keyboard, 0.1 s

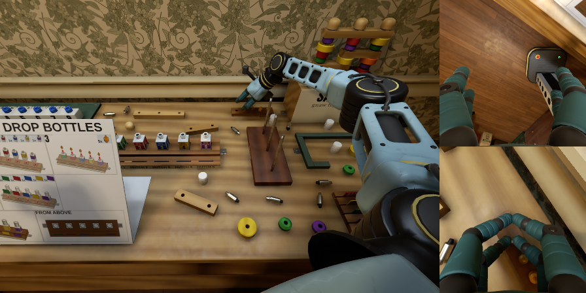R 89 470 663, -50 82 28, 49 0 87, 0, tips 19 -7 131, 19 6 131, -19 7 131, -19 -9 131. L -487 275 -45, 0 100 0, 86 0 51, 112, tips 19 66 131, 19 -66 131, -19 -66 131, -19 66 131. Base. Head -30 48. Camera 517, 0 74 67, 100 0 0

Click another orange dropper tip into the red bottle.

R> a9 r15 s5
